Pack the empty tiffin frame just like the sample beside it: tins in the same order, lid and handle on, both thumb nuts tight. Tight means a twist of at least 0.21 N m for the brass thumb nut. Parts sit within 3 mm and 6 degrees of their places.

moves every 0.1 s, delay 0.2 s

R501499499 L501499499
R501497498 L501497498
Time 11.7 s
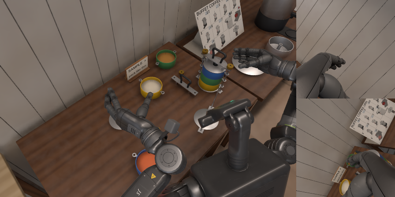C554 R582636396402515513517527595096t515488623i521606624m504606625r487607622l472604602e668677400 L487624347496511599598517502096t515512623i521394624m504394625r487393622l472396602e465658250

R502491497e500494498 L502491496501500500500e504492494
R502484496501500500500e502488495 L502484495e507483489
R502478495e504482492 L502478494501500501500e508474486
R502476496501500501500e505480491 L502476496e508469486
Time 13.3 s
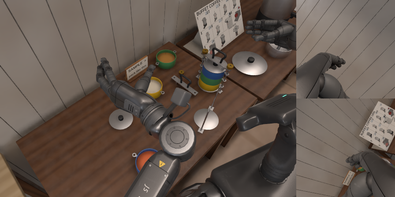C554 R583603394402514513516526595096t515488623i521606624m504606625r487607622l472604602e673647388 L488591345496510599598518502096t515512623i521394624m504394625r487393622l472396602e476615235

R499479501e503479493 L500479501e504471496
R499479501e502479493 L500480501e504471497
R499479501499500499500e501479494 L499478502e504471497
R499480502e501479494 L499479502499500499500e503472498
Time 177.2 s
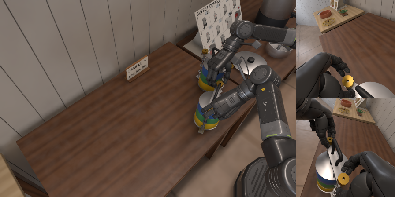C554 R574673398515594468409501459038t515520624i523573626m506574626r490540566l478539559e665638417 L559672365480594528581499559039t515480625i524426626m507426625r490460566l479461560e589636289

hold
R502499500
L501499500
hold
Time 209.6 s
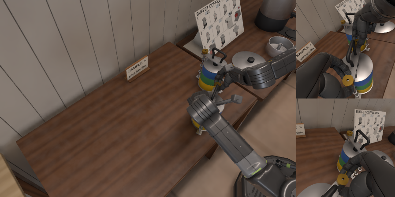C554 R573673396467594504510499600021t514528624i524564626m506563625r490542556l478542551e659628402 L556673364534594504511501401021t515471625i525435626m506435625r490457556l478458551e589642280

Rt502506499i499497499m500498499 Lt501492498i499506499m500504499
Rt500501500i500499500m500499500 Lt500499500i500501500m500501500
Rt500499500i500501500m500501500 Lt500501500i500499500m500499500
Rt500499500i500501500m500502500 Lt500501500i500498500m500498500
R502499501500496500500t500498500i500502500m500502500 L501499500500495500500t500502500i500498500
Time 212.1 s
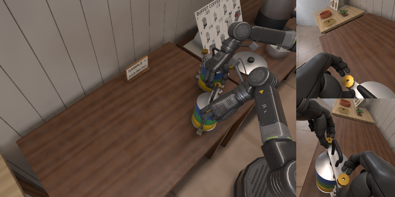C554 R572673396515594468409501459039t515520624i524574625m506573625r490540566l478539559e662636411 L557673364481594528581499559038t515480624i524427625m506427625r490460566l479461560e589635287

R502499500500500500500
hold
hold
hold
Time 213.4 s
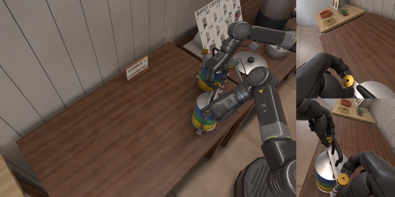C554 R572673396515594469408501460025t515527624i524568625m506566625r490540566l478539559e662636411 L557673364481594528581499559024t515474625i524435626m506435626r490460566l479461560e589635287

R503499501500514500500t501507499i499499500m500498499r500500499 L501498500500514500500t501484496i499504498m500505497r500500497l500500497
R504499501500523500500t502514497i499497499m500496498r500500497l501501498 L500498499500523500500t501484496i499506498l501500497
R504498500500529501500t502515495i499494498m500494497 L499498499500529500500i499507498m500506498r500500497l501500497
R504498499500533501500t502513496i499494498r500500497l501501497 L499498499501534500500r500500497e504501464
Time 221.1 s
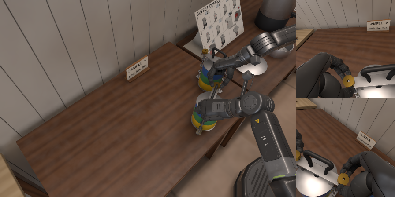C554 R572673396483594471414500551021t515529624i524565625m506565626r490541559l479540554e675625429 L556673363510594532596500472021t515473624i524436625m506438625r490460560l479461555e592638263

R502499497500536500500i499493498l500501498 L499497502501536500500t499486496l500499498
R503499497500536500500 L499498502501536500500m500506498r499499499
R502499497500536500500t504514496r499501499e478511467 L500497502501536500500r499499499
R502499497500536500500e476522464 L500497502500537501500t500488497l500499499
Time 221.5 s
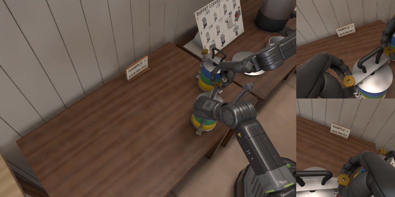C554 R572673396470594483449499586022t514528624i524565625m506566626r490542557l478541552e668621419 L555673364525594524569499428021t515473624i524436626m506438625r491459558l479460552e592640264

R502500497499535500500 L500497502500536501500t500490498i498508498m500506498r500499499
R502500497499528499500 L501497502501529500500t500489497r500499499
R502499497500520499500 L502497501501521500500t500487496i498509497m500507497l500499500
R502499498500512500500 L502497500500512500500t500489497i499508498m500505498r500499499
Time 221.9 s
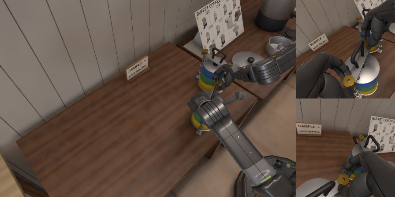C554 R572673396465594499496499600021t515528624i524565625m506564626r490542556l478542551e660628405 L555673364534594509525500403021t515473624i524436626m506438625r490458557l478459551e589642277

Lt499491498i499507498
R502499499 L502497499500501501500m500504498
Lt499490498m500505498
Lt500488497i499508497m500506497
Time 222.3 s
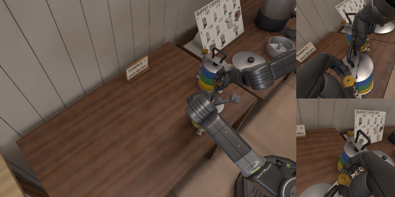C554 R572673395466594505510499599021t515528624i524565625m506564626r490542556l478542551e658628400 L555673364535594504511501401021t514473624i524436626m506438625r490457556l478458551e589642281

Rt501507499i499496499m500496499 Lt500494499i500504499m500503499
Rt500499500i500499500m500499500 Lt500501500i500500501m500501500
Ri500501500m500501500 Li500499500m500499500
Rt500498500i500502500m500502500 Lt500502500i499499500m500499500
R502500500500494500500t500498500i500502500 L502499500500495500500t500502500i500498499m500498499
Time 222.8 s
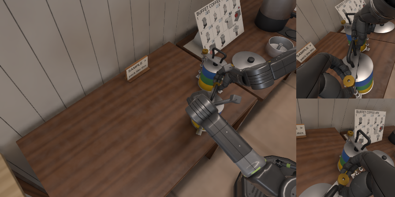C554 R572673395466594504510499599024t515527624i524566626m506566626r490542556l478542551e658628400 L555672364534594505511501401024t514474624i524434627m506437626r490457556l478458551e589642281

R502500501500486500500t500497500i500502500m500502500 L502499499499485500500t500503500i500498500m500497500e501498483
R502499503499476500500t500494500i500506499m500508499r500500503l500499501 L502500498499474500500t500507500i500492500m500490500r500500503l501502502
R502498504499466500500i500505500m500508499r500499504l501498505 L502500498499464500500t501505500i500493500r500501504l500501503
R502498505499460500500r501497504l500499504 L504500498500459500500t501503500i500495499r500502507l501502506
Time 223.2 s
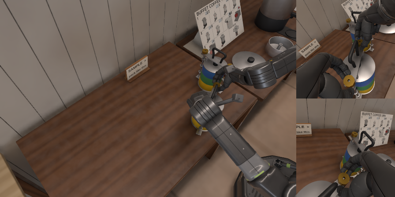C554 R572673395466594498491499600031t515524624i524570625m506570626r490542556l478541551e661628408 L555672364533594510530500405031t514477624i524431626m506432626r490457556l478459551e590642274

R501499505499459500500m500501500r500499505l500499503e523502540 L505499498500458500500i500499499m500498499l500500504e507489472
R500499504499460500500m500499500r500500504l500500502e521504532 L505499499500459500500r500500504l500500502
R499498503500459500500m500498500r500500504e518508527 L504499499500458500500r500500502l500500502e502497496
R499499503500458500500r500500502l501500502 L503499499500457500500r500500502e498502506
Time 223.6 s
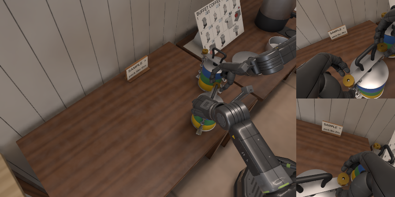C554 R572673396474594479439501579039t515520624i524574626m506575625r490540563l478540556e670629424 L556673363522594526578499437039t515480624i524426625m506426625r490459563l478460556e592638262

R499499503499459500500r500500502e509511513 L503499500500457500500
R498498502499460500500l500500502 L503497501500457500500r500500502l500500501
R498497502499460501500l500500502 L504498500500458500500r500501501
R499499501499461500500r500500501 L504499500499459500500
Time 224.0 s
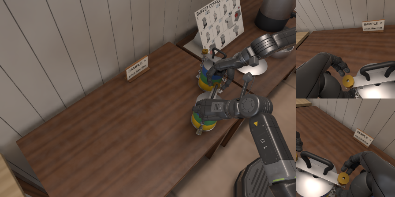C554 R572673396491594468405501532038t515520624i524574626m506574625r490541565l478540558e675633430 L556673364503594534600500493039t515480624i524426625m506426625r490459565l478460558e591637267

R499499501499461500500 L504499501499460500500l501501501e495491543
R499499499500466500500e476500466 L504499502499465499500e497491540
R500499499500473501500 L503499501499472499500e499495533
R501497499500484501500 L503499500499483499500
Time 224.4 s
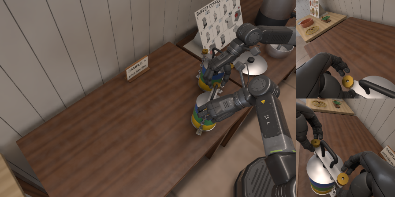C554 R571674397509594467402502479038t515520624i524574626m506573625r490541566l478540559e667638421 L556673364484594531589499546039t515480624i524426625m506426625r490460566l479461559e589635282

L503499500499493500500
hold
hold
hold
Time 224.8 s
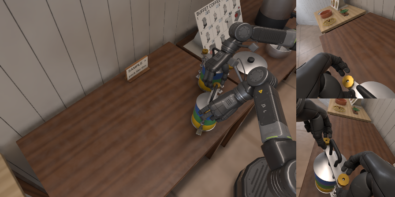C554 R571673396513594468406502465038t515520624i524574626m506573625r490541566l478540559e663636414 L557673363480594528581499559039t515480624i524426625m506426625r490460566l479461559e589634287

L501498500
Rt500501501i500497500m500498500 Lt500498500i500502500m500501500
Rt500504501i500494500m500495500 Lt500495500i500504500m500504500
Rt500504500i500494500 Li500504500
Rt500506500i500493500m500495500 Lt500495500i500504500m500504500
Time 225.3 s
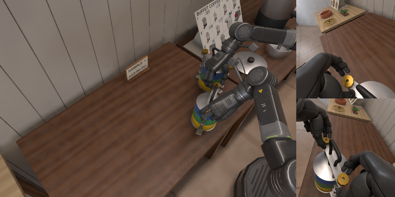C554 R571673396513594468406502466037t515521624i524572626m506572625r490541566l478540559e663636414 L557673364481594527581499559038t515479624i524427625m506426625r490460566l479461559e589634287

Rt500506500i500494500m500495500 L501499500500501500500t500496500i500504500m500504500
Ri500493500m500495500 Lt500496500i500504500m500504500
Rt500505500i499499499m500495500 Lt500501500i500504500m500504500
Rt500503499i499496499m500499500 Li500504500m500504500
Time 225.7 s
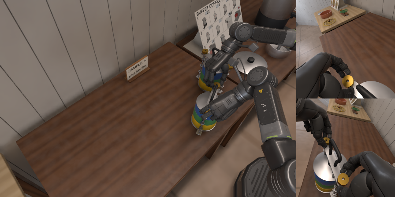C554 R571673396513594468406502466024t515527625i524566626m506566625r490541566l478540559e663636414 L557673364481594528581499558027t515474624i524433625m506432625r490460566l479461559e589634287

R503499500500501500500t501509497i499493498m500497498r500500498l501500499 L501499500500501500500i500504500m500504500
R503499501500507500500t501511497i499491498m500496498r500500497l501500497e508499515 L501499500500506500500i500502500m500504500
R503499501501513500500i499492498 L502498500500513500500t500496500m501500500
R504498501501523501500t501511497r500500497 L501498500500523501500t501490498i499503499m500502499r500499498l500500499
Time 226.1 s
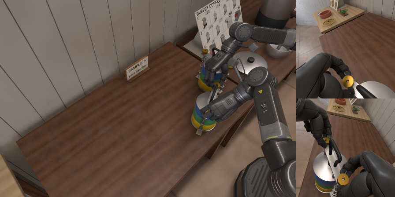C554 R571673396513594468406502467022t515528624i524565626m506565625r490541565l479540559e665636416 L556673363482594528582499557025t515476625i524436625m506436625r490460566l479461559e589635286

R504498501500530501500t502512497i498492498m500495498r500500497l501500498 L500498500500532501500t501485496i499506498m500504498r500500497l500500497
R504499501499534501500t502513497l501501498 L499499499501536500500t501486496i499508497m499506497l501500497e504503463
R504499500500535501500t502514496i498490497m500494497r500500497l500500498 L499499499501537500500t501486497i499509498m500507498r500500497
R504499499500536501500t502514496m500494498l500500498e507472503 L498498499501537500500r500500497l501499497
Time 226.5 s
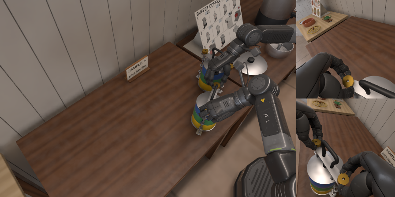C554 R571673396501594466400501501021t514529624i525565626m506565625r490540562l479540556e673633429 L556673363492594532597500525022t515473624i524436625m506436625r490460564l479461558e590636273

R503499499500536500500r500501497l500500498e501471493 L499498500501536500500
R503499499500536500500 L499498500501536500500t500486496i498509497r500500497l500500498
R503499499500535500500i498491497r500501498l500501498 L499499501500536500500m500505498r500500497l500500498
R503499499500536500500 L499498501501537500500
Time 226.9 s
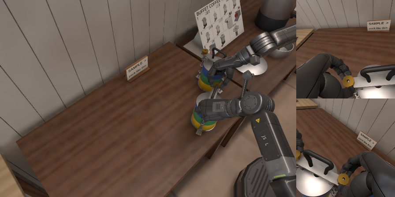C554 R572673396484594471413500549021t514529624i525564626m506564625r490541559l479540553e674621427 L556673363510594533596499473021t516473625i524436626m506437625r490460561l479460554e592638263

R503499498500536500500t503514496r500501498e483488472 L499498501501537500500
R503499498500535500500e481497470 L499498501501536500500r499499498l500499499e500503504
R503499498500535500500e478513470 L499498501501536500500
R502499498500535500500e477525469 L499498502500536500500
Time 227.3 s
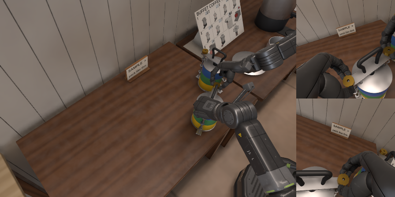C554 R572673396472594483448500585022t514528624i524564626m507566626r490542557l478541552e668617417 L556673364525594524570500428021t516473624i524436626m507437625r491460558l479460553e592639264

R502498497501535500500e477528464 L500498502500536500500t499487497r500498499l500499499e494509536
R502499498501529500500 L501498501501531500500
R502500499500522500500e486516470 L502498501501523499500
R502499499500512500500 L502497500500513499500
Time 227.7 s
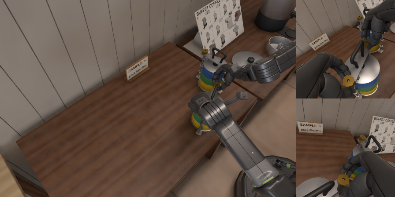C554 R572673395467594499495500600021t515528624i524564626m506564625r490542556l478541551e660627404 L555673364533594510526501403021t516473624i524436626m507437625r490459557l478459551e589642276

R502499500t503513497i499493498m500495498r499501499l500501499
Rt503512497m500496498
hold
Rt503511498i498494499m499497499
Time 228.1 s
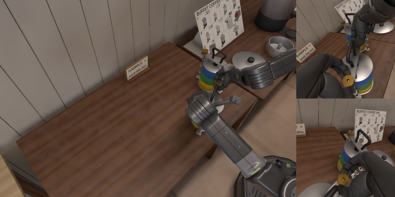C554 R572673395467594504510500600021t515528624i524564626m506564625r490543556l478542551e658629400 L555673364535594505510501401021t516472624i524435626m507437625r490458556l478458551e589642280

hold
hold
R502499501i499493498 Lt498488496i499510497r500499499
hold
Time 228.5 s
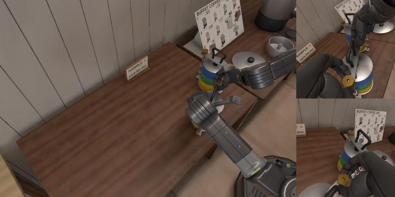C554 R572673395467594504510500600021t515528624i524564626m506564625r490543555l478542550e658628400 L555673364535594505510501401021t516472624i524435626m507436625r490458556l478458551e589642280

Rt502512497m500496499
Rt502514496i499492497m500496498
hold
Rt502515496
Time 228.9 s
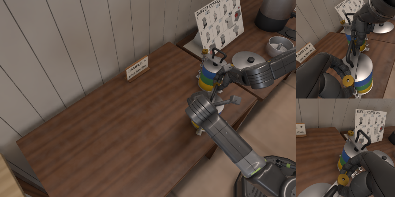C554 R572673395467594504509500600021t515528625i524564626m505564625r490543555l478542550e658628400 L555673364535594505510501401021t514472624i524435626m507436625r490457556l478458551e589642280

Rt501508498i499496499m500498499 Lt500493499i499505499m500504499
Rt500501500i500499500m500500501 L501498499t500499500i500501500m500501500
Rt500499500i500501500m500501500 Lt500501500i500499500m500499500
R501499501t500498500i500502500m500502500 Lt500502500i500499500m500499500
R501499501500496500500t500498500i500502500m500503500 L502498500499495500500t500502499i500498499m500498499
R502499501500487501500t500498500i500503500m500503500 L502498499499486500500t500503500i500498500m500498500
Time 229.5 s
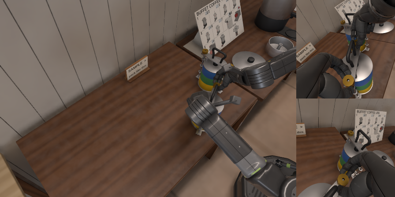C554 R572673396467594504510500600025t515525625i525565626m505565625r490543555l478542550e658628400 L555673364535594505510501401025t514473624i525433626m507434626r490457556l478458551e589642280

R502499502500476501500t500493500i500509500m500508500r500499502l500499501 L502499498499475500500t500507500i499492499m500493499r500501502l500501502
R502499503500467500500t500493500i499508500r500498506l501498505 L503499498500465500500t500505501i499494500m500493500r500502506l501503503
R502499503499460500500i499505500r500499505l500498504e522499543 L503499499500459500500r500501505l501502505e507491464
R501498503499459500500t500499500m501501501r500499507l501499506 L503498499500459500500r500501503
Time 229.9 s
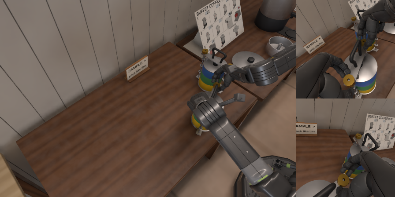C554 R572673396467594494479499598038t515520625i524573626m506572625r490542558l478541552e663628412 L555673363531594514542500409036t514479624i524427625m507428625r490458558l478460553e590642270

R501498503499460500500t500501500 L504499499500459500500t501500500r500500502l500500502
R500499503499460500500t500502500r500499504l501499504 L504500499500458500500r500500502l500500502
R499499502499459501500r500500502l500500502e516511522 L503499499500457500500r500500502
R498499502499459501500l500500501e511508514 L503498499500457500500r500500502l500500502
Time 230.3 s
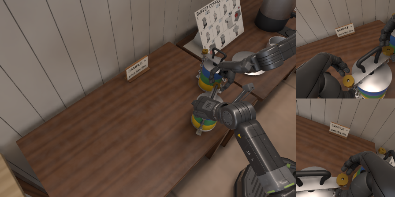C554 R572673396477594476429501570040t515519625i524574626m506573626r490540565l479539558e672630427 L556673363518594529585500448039t515480625i524426626m507426625r490459562l479461556e592637261

R499498502499460501500r500500501 L504498500500458500500r500500502l500500502
R499497501499462501500 L504498500499460499500r500500502
R498499501499463500500 L504499501499460499500
R498499500499462500500 L503499501499460499500r500501501
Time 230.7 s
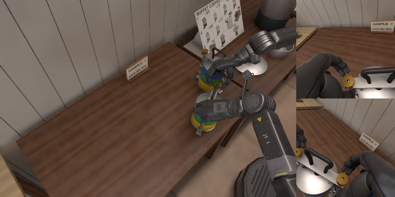C554 R572673397493594467402501521039t515520625i524574626m507573626r490540566l478539559e675635430 L556673363499594535600499504039t515480625i524426626m507426625r490459565l478461559e591635269

R499499499499466500500 L503499501499464500500r500501501
R500499499500471500500e475495462 L503498501499469500500
R501499499500480501500 L504499501499479499500
L503499500499491499500
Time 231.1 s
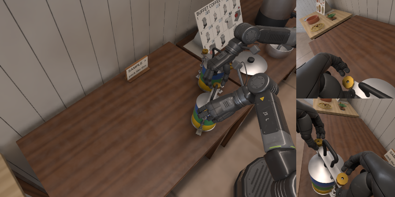C554 R571674397511593466404502473039t515520625i524574626m507573626r490540566l478539559e666638419 L556673363482594530585499553039t515480625i524426626m507426625r490460566l478461559e589635284

R503498500
hold
hold
hold
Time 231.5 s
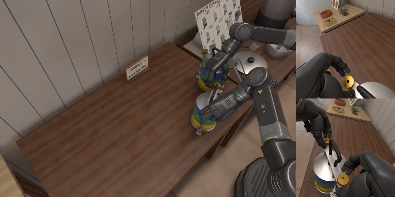C554 R571673396513594467406501466039t515520625i524574626m507573626r490540566l478539559e664637415 L556673363481594528581499559039t515480625i524426626m507426625r490460566l478461559e589635287

Rt500501500i500498500m500498500 Lt500499500i500501500
Rt500506500i500494500m500494500 Lt500495500i500505500m500505500
Ri500494500 Li500505500
Rt500505500i500494500m500494500 Lt500495500i500506500
Rt500505500i500494500m500494500 Lt500495500i500506500m500505500
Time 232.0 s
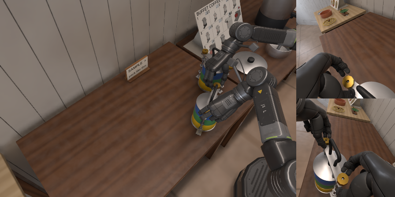C554 R571673396513594467406501466030t515524625i524569626m506569626r490540566l478539559e664637415 L556673363481594528581499559031t515476625i524430626m507430625r490460566l478461559e589635287

Rt500505500i500494500m500494500 Lt500501500i500506500m500505500
Rt500505499i500499499m500499499 Lt500501500i500506500m500505500
Ri499496499m500497498 Li500506500m500505500
R503499500500502500500t500510497i499493498m500494497r500500498l501500498 L501498500500502500500i500501500m500505500
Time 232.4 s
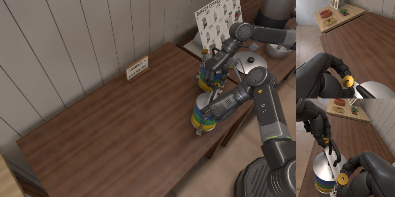C554 R571673396512594467406501466024t515527625i524566626m507565626r490540566l478539559e664637415 L556673363481594528581499559026t515476625i524436626m507435625r490460566l478461559e589635287

R503499501500507500500t501514496i499490498m499491497r500500497 L501498500500508500500t500496499i500502499m499501500
R503499501501514500500t501515496l501500497 L501499500500515501500t500490498i499504498m499501499r500500499
R504499501501523500500r500500497e519495529 L501499500500524501500t501486497i499507498m499503498r500500497l501500497
R505498501500531501500i498491497r500500497l501500498e523487531 L500498499500531500500t500488497
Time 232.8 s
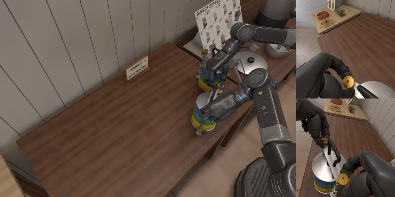C554 R571673396509594467403501476021t515528624i525565626m506564625r490540564l479539557e667638421 L556673363484594529587499550024t516476625i524438626m506437625r490460566l478461559e589635283

R505499500500535501500l500500498 L499498499501536500500t500488497m500505498r500500497
R504499500500535500500t502514496r500500497l500500498 L498498499501536500500t500487497i499508498r500500497l501499498
R504499500500535500500 L498498499501536500500t500486497m500506498l501499498e506503470
R504499499500535500500r500501497l500501498 L498498500501536501500t500485496i498509497r500500497l500499498
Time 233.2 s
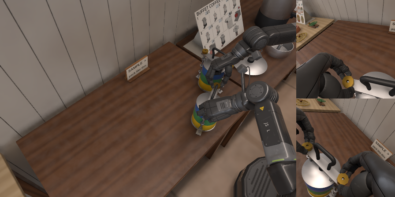C554 R572673396493594467402501522021t515528624i524565626m506563625r490540561l479539554e675631430 L556673363499594534600499504022t516474624i524438626m506437625r490460562l479461556e590637270

R503498499500535500500 L498498500501537501500r500500497l500500498
R503499499500535500500e488482481 L499498500501537500500l500500498
R503499498500536500500t503514496r500501498l500501498 L499498501501537500500t499485496r500499498l500499498
R503499498500536500500 L499498501501536500500
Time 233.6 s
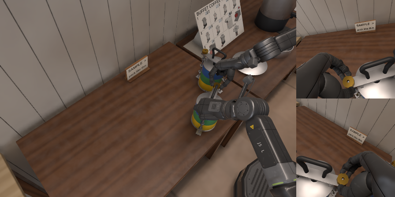C554 R572673396478594475425500566021t514528624i524564625m506564625r490541558l478540553e673622426 L555673363516594530589500454021t516474624i524437626m506439624r491460559l479460553e592638262

R502498498500535500500 L499498502501536500500
R502498498500535500500t504513497i499494498m500492497r500502499e478513469 L500498502501537500500i499511497r499499499l500499499e495505521
R502498498500535500500t504511498i499495499m500493498l500501500e476526467 L500498502501536500500
R502499498500534500500t504513497i499494498 L500498502501535500500
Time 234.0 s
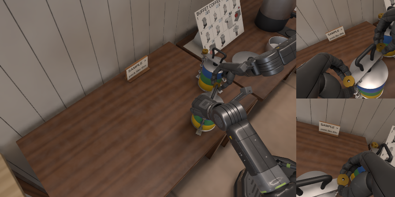C554 R572673396468594489466500594021t514528624i524564625m506563625r490542556l478541551e666621415 L555673364529594519554500416021t516473624i524437626m506438625r490459557l479459552e591641267

R502499498500528500500t504515496i498493498m500495498 L501498501501530500500r500499499
R501499498500521500500t504516496i498492498m500494498 L502497501500522500500
R501499499500511500500 L502497500500512500500
hold
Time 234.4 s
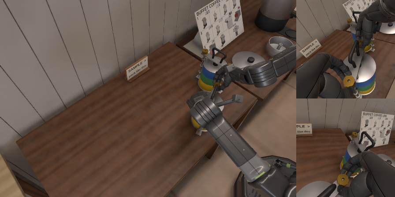C554 R572673395467594502506500600021t514527624i524564625m506563626r490543556l478542551e659627402 L555673364534594506515501401021t516473624i524436626m506438625r490458556l478458551e589642279

hold
hold
Rt502508498i499496499m500497499 Lt500494499i499506498m500503499
Rt500499500i500499500m500499500 L501498499t501500500i500500501m500501500
